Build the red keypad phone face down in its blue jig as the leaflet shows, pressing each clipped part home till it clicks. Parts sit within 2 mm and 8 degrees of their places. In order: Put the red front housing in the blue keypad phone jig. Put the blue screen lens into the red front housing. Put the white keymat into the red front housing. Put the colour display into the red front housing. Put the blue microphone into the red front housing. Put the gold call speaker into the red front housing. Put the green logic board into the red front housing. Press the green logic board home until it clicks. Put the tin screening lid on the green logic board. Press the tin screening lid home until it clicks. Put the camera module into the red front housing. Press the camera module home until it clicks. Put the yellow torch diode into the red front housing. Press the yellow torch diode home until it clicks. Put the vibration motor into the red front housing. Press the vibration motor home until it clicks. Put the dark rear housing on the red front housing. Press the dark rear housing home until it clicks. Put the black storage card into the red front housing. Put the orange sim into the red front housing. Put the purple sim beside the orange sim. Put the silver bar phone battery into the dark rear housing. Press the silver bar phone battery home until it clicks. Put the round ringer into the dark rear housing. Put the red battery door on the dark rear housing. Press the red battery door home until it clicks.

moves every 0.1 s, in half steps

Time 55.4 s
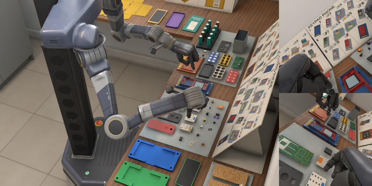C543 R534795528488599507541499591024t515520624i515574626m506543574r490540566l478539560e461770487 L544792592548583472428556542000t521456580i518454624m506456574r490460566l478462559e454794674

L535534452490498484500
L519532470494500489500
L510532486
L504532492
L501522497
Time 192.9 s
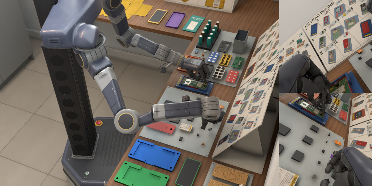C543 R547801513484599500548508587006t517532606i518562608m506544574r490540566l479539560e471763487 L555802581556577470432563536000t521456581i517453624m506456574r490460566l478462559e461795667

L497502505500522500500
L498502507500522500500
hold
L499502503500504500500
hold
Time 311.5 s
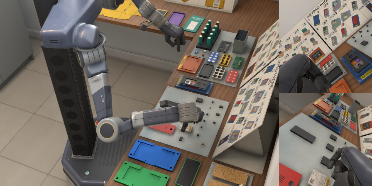C543 R528802514488599507544499590023t517520607i517574607m506543574r490540566l479539559e453774488 L526780615527595483419532550000t521456581i517452625m506456574r490460566l478462559e471749713

R498526501
R498520501
R498516501
R498512501
R498506501
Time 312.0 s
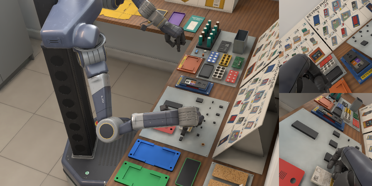C543 R528806514488599507544499590023t517520607i517574607m506543574r490540566l479539559e453776490 L526780615527595483419532550000t521456581i517452625m506456574r490460566l478462559e471749713

R498502501
hold
hold
Rt500505500i500496501
hold
Ri500495500
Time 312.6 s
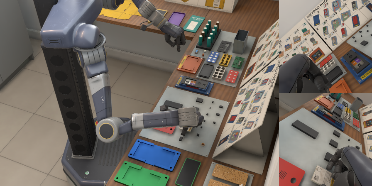C543 R528807514488599507544499590018t517524607i517570608m506543574r490540566l479539559e452776490 L526780615527595483419532550000t521456581i517452625m506456574r490460566l478462559e471749713

Rt501503500i501495500
Rt500499500i500497500
Rt500499499i500498499r500500499
Rt500502498i501497498m500500497r500500497l500500497
hold
Rt501505499i501496499m500500497r500500497l501500497
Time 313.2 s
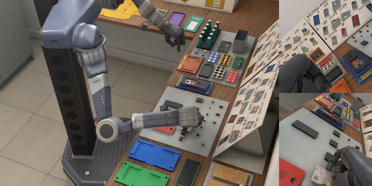C543 R528807514488599507544499590017t517524606i517569608m506543571r490540563l479539557e452776490 L526780615527595483419532550000t521456581i517452625m506456574r490460566l478462559e471749713

Rt500504499m500500497r500500497l501501498
Rm500500497l501501498
R498498501m500500497r500500497l500500498
R498490501i500495498m500500497r500500497l500500498
R499480503
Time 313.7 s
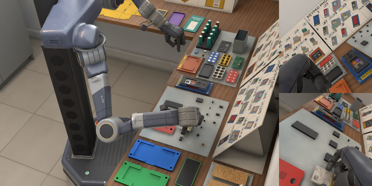C543 R528805514488599507544499590017t517524607i517569608m506544567r490540559l479540554e453776490 L526780615527595483419532550000t521456581i517452625m506456574r490460566l478462559e471749713

R501472508m500501497r500501498l500501498
R503470520
R505478547e515496501
R510490573r500502499l500501500e518502509
R512498591
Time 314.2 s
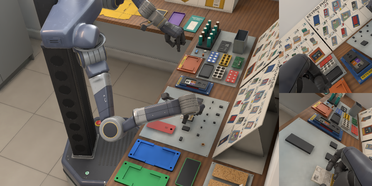C543 R530800526488599507543499590017t517524607i517569608m506545564r490542558l478541552e456775490 L526780615527595483419532550000t521456581i517452625m506456574r490460566l478462559e471749713

R514500597
R512500599
R512500599
R514500599e539500521
R514500597
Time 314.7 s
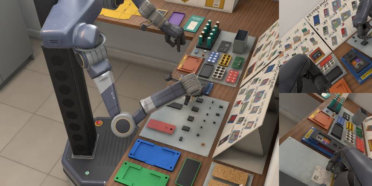C543 R534801554488599507543499590017t517524607i517569608m506545564r490542557l478541552e465777497 L526780615527595483419532550000t521456581i517452625m506456574r490460566l478462559e471749713

R514500597
R512500597
R512500593
R512500587
R509504569e536490524
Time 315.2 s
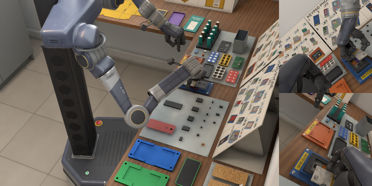C543 R538801579487599507543499590017t517524607i517569608m506545564r490542557l478541552e477776506 L526780615527595483419532550000t521456581i517452625m506456574r490460566l478462559e471749713

R505508547
R501506523
hold
hold
hold
